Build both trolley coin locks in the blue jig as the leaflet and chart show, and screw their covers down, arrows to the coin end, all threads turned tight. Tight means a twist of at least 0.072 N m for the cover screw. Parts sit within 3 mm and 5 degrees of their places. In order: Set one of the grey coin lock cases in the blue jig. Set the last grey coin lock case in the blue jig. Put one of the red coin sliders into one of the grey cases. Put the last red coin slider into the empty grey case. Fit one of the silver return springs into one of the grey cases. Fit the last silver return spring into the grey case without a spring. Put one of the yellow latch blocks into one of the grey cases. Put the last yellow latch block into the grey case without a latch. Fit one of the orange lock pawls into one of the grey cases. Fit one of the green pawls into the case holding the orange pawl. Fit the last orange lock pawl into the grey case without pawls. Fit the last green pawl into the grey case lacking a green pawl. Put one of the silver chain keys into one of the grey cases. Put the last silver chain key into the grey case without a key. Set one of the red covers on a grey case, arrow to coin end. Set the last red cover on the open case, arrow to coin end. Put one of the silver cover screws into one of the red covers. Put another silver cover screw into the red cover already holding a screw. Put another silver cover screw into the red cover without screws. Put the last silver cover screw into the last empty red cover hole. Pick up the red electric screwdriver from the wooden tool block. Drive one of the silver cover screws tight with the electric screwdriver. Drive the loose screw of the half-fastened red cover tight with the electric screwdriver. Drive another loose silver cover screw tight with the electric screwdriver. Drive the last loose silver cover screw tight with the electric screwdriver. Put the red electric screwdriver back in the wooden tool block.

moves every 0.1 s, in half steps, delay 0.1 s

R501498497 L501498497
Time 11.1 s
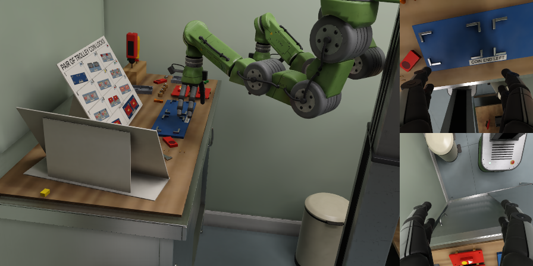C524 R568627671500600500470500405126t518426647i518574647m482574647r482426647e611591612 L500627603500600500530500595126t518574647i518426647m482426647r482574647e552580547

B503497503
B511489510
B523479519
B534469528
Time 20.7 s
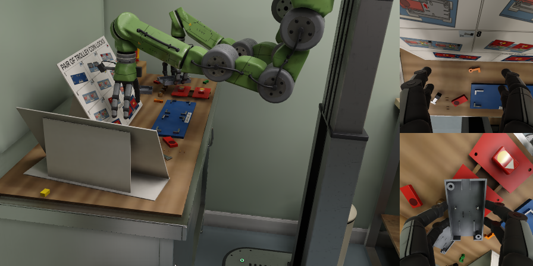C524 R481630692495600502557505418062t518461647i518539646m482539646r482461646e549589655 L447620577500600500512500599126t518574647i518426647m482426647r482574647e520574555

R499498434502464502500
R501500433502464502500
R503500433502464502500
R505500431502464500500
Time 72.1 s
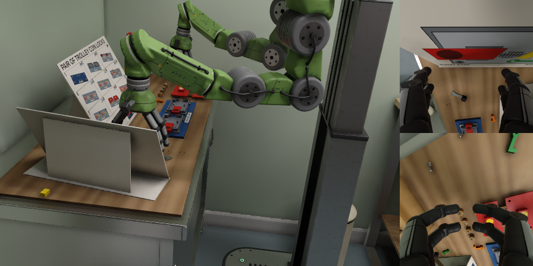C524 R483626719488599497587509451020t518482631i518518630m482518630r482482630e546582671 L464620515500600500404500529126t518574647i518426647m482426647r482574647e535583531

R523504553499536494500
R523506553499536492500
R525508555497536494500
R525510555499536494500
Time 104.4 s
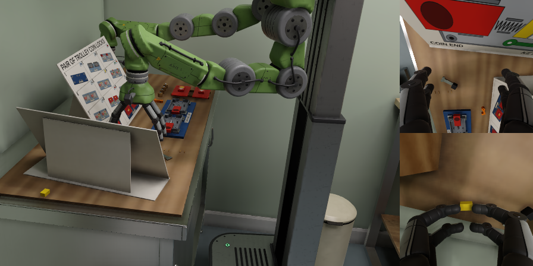C524 R404644693486599497521500402019t518482631i518518630m482513630r482487630e489572680 L462620529500600500402500519126t518574647i518426647m482426647r482574647e531583553

R506496500t500508497i500490496m500493496r500507496
R506486500500500502500t500501500i500500501m500500501r500500501
R506474498t500502499i500497498m500500501r500501500 L502496500
R512460494500496502500t500504498i500493497m500498500r500502500 L494484498
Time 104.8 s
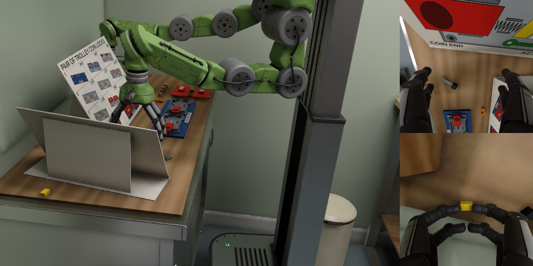C524 R405643693485599497521500402016t518485630i518517631m482510629r482491629e490574680 L462620529500600500402500519126t518574647i518426647m482426647r482574647e531583553

R524450485500490500500t500505497i500491495m500495497r500505497 L486468494500502500500
R549454469500482498500 L474446489500504500500
R573462450502472498500t500507497i500490496m500495498r500505498 L464430485500506500500
R595480438502464496500 L456416481500506502500
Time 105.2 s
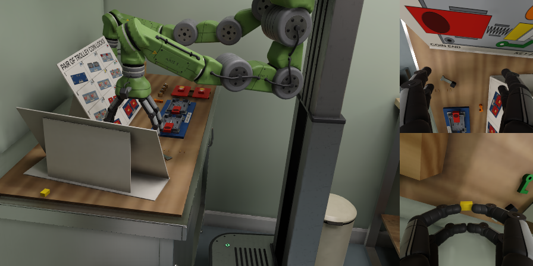C524 R411634689485599496530500405016t518485631i518517630m482507627r482493627e498582677 L457613528500600500402500521126t518574647i518426647m482426647r482574647e525574551

R604490432502456496500m500497499r500503499 L454410479500508502500
R608498429500452496500i500490495 L451408477500510502500
R610500427500450496500 L447410475498510500500
R610502429500448494500 L439422465498510502500
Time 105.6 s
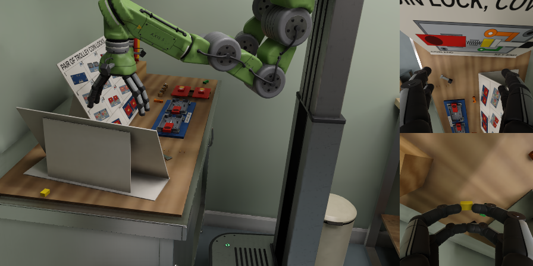C524 R429632677487599494554502416016t518485631i518517631m482507628r482494628e511591672 L448597524500600501403500526126t518574647i518426647m482426647r482574647e517561548

R608502429500446494500i500491495m500498499r500502499 L433438452500510502500
R608502431498446496500 L428462436500508502500
R608502429498448498500i500491496r500501500 L432480428498508502500
R610502431498450498500t500506497i500492496m500499500 L450494421498508504500
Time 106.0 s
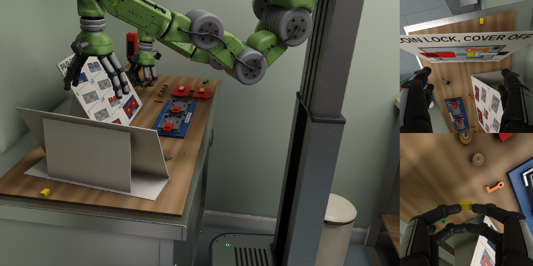C524 R454632662491599489583501444016t518485631i518517631m482507628r482494628e534597665 L433584513502600501406501533126t518574647i518426647m482426647r482574647e499545538

R610500433498452496500 L472498419498506504500
R609500437496454498500 L494498432498504504500
R603502442496460498500 L507498452
R587508452498470498500t500505497r500501500 L509500476
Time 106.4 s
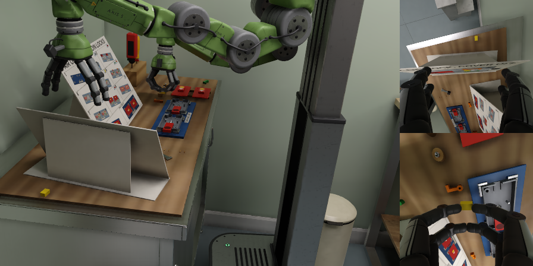C524 R475632648495599486596501473016t518485631i518517631m482507628r482494628e553597663 L428584498501600501407501537126t518574647i518426647m482426647r482574647e495542530

R569512462498478498500i500493497
R543518475498486498500m500500499
R524520487498492498500r500500499
R510514496
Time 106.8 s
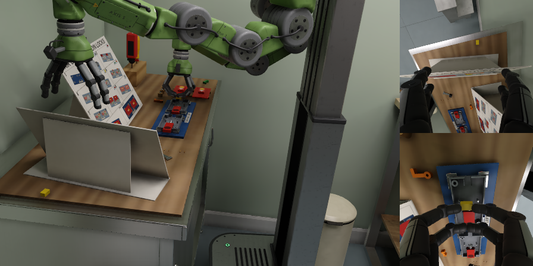C524 R487634641497599485599501486016t518485631i518517631m482507628r482493629e560599663 L429584495500600500407500537126t518574647i518426647m482426647r482574647e495542529

R506506500m500499500 L504498502
Ri500492496m500498500r500502500
Rt500506496i500491495m500497499r500503499
hold
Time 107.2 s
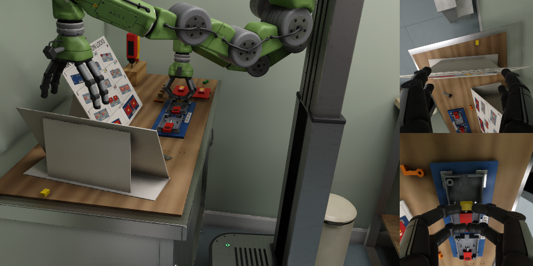C524 R488636640498599485599500487016t518485631i518517631m482507628r482493628e561600663 L429584495500600500407500537126t518574647i518426647m482426647r482574647e495543529

Ri500491496m500498499r500502499
R500500504t500506497i500492496
R498502504 L504498504
Rt500505497m500499499r500501499 L504498504
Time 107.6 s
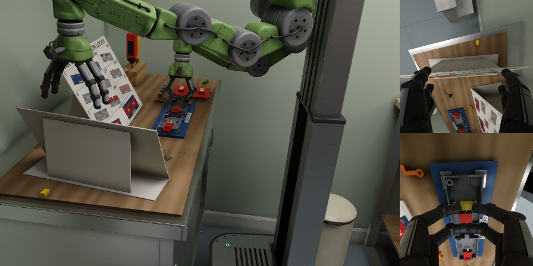C524 R488636641498599485599500487016t518485631i518517631m482507628r482494628e561600663 L429584495500600500407500537126t518574647i518426647m482426647r482574647e495543529

Ri500493496
hold
Rm500499500
R502500504i500492496
R500500506498500502500
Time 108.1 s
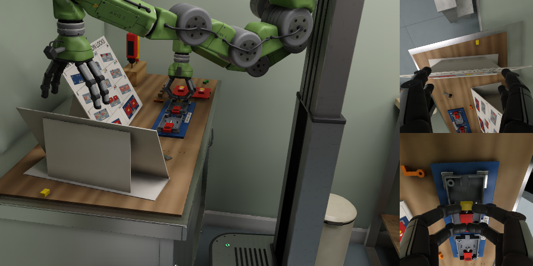C524 R488636641498599485599500487016t518485631i518517631m482507628r482494628e561600663 L429584495500600500407500537126t518574647i518426647m482426647r482574647e495543529

R500502508m500498499
R502510506498500502500
R502516504
R502516504
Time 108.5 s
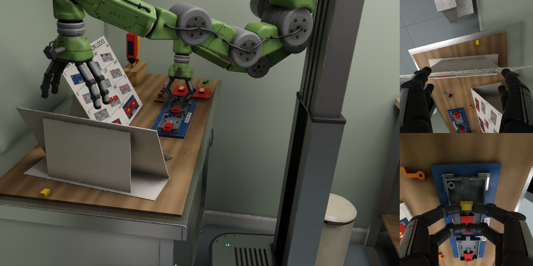C524 R487638641497599483599501487016t518485631i518517631m482507628r482493628e562602663 L429584495500600500407500537126t518574647i518426647m482426647r482574647e495543529

R502512502
R502506500
R502502498
R502500498
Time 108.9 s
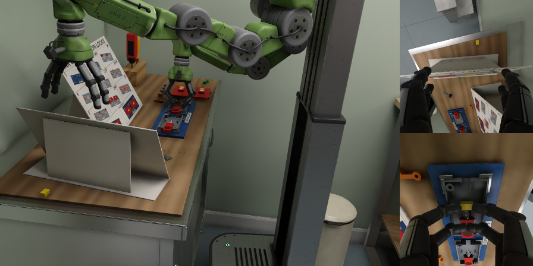C524 R487640641497599483599501487016t518485631i518517631m482507628r482493628e562603663 L429584495500600500407500537126t518574647i518426647m482426647r482574647e495543529

hold
hold
Ri500493497m500499499
Rt500502499i500497499r500501500
Rt500499500i500501500m500501500r500499500
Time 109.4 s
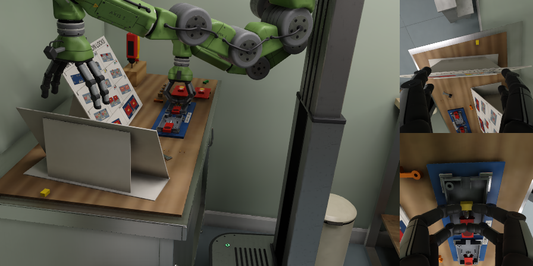C524 R487640641497599483599501487016t518485631i518517631m482507628r482493628e562603663 L429584495500600500407500537126t518574647i518426647m482426647r482574647e495543529

hold
Rt500498500i500502500m500502500r500498500
Rt500495500i500505500m500508501r500491501
Rt500493500i500508500m500513502r500487502
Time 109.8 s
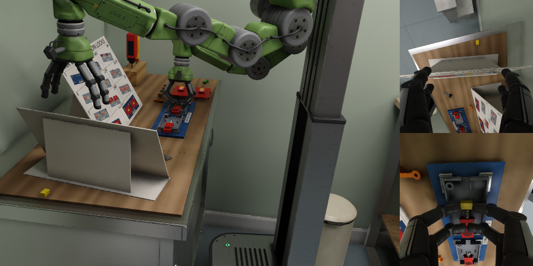C524 R487640641497599483599501487018t518484631i518518631m482508628r482492628e562603663 L429584495500600500407500537126t518574647i518426647m482426647r482574647e495543529

Ri500505500r500488502
Rt500497499i500502499m500508501r500492501
Rt500500499i500499499
hold
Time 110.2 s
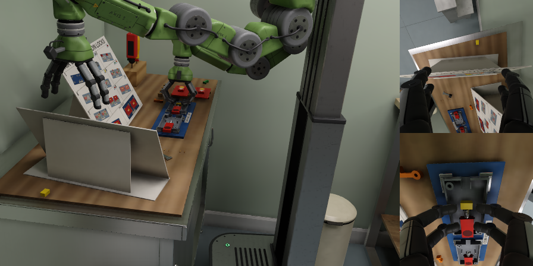C524 R487640641497599483599501487030t518478631i518523631m482521630r482479630e562603663 L429584495500600500407500537126t518574647i518426647m482426647r482574647e495543529

Ri500499500
hold
R502494500
R502488500
R502476502
R502466502
